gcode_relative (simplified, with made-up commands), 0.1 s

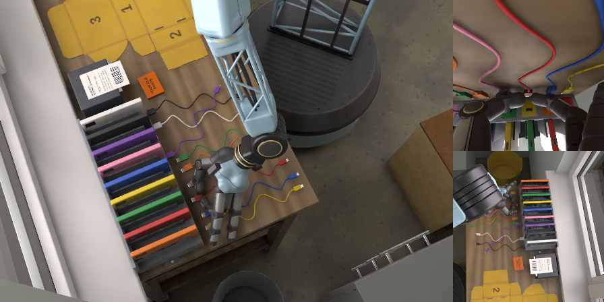R 784 -79 753, 51 -41 -76, 71 70 10, 8, tips 0 -17 157, 30 126 156, 0 14 161, -30 126 155. Camera 1074 108 2052, -31 -13 -94, -38 92 0

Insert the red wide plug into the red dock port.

G91 G1 X0.0 Y0.0 Z0.0 A0.0 B0.0 C0.0 S0.0
